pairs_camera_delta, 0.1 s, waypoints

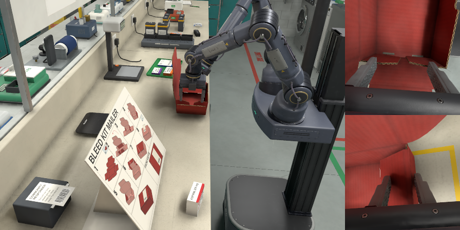R 97 -163 1638, -54 78 32, 9 -32 94, 39. L 87 -75 1459, -2 76 65, 100 8 -6, 86. Base. Camera 744, 3 -87 -50

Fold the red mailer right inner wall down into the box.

R: position x=-8 y=+16 z=+9 rotation rx=+7.3 ry=-0.2 rz=+1.2 grip=-3 | L: position x=+3 y=+10 z=+5 rotation rx=-0.4 ry=+0.0 rz=-0.5 grip=-3 | base forward=+0 left=+0 turn_left=+0.0
